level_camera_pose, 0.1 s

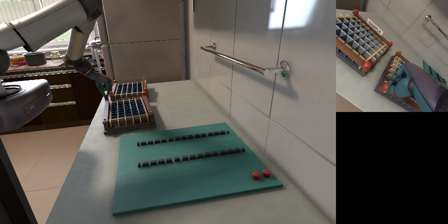R -350 341 1061, 0 100 0, 97 0 23, 0, tips 14 40 124, 17 52 125, 6 44 68, -10 41 61, -22 40 55. Base. Camera 437, -3 40 92, 100 6 0
R412585515500600500597500523000t500500500i500500500m500500500r500500500l500500500 B500500500

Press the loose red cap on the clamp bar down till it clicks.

R413581515500600500597500523000t502508497i500495498m500500501
